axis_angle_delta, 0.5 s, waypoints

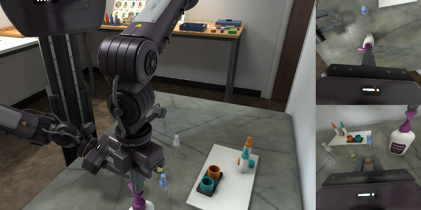R 398 63 81, 65 64 -40, 68 -73 -6, 27. L 545 29 171, 0 0 -100, 93 37 0, 0. Base. Camera 898 -110 573, -77 42 -47, 48 88 -1

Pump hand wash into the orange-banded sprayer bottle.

right position: 3.7 -6.1 1.2; rotation: -0.17 0.20 -0.97 18.0; gripper: 1.7
left position: 0.0 0.0 0.0; gripper: 0.0
base: 0.0 0.0 0.0
